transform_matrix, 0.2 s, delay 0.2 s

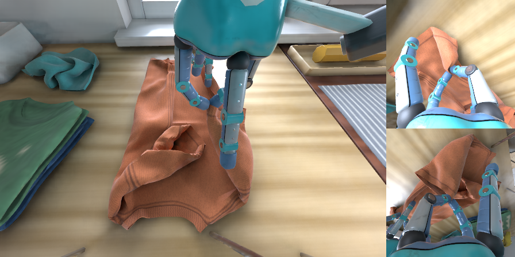R 278 -19 106, -3 10 -99, -18 98 10, 0, tips 0 -7 121, 81 0 120, 0 4 119, -75 0 122. L 479 -20 43, 4 2 -100, 17 -98 -2, 0, tips 0 8 121, 76 0 122, 0 -5 119, -76 0 122. Base. Head 0 56. Camera 148 0 239, 56 0 -83, 0 -100 0
right matrix: -0.982 -0.184 -0.034 0.278 -0.186 0.978 0.096 -0.019 0.015 0.101 -0.995 0.106; gripper: 0.000; thumb: 0.000 -0.007 0.121; index: 0.081 0.000 0.120; middle: 0.000 0.004 0.119; ring: -0.075 0.000 0.122
left matrix: 0.984 0.172 0.035 0.479 0.171 -0.985 0.022 -0.020 0.038 -0.015 -0.999 0.043; gripper: 0.000; thumb: 0.000 0.008 0.121; index: 0.076 0.000 0.122; middle: 0.000 -0.005 0.119; ring: -0.076 0.000 0.122
base: 0.000 0.000 0.000
head: 0.002 0.979

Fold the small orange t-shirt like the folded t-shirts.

right matrix: -0.983 -0.184 -0.024 0.276 -0.186 0.976 0.111 0.012 0.003 0.114 -0.994 0.096; thumb: 0.000 0.005 0.113; index: 0.085 0.000 0.117; middle: 0.000 -0.012 0.107; ring: -0.076 0.000 0.122
left matrix: 0.985 0.172 0.034 0.480 0.171 -0.985 0.022 -0.009 0.038 -0.016 -0.999 0.038; thumb: 0.000 -0.005 0.113; index: 0.077 0.000 0.121; middle: 0.000 0.011 0.108; ring: -0.076 0.000 0.121
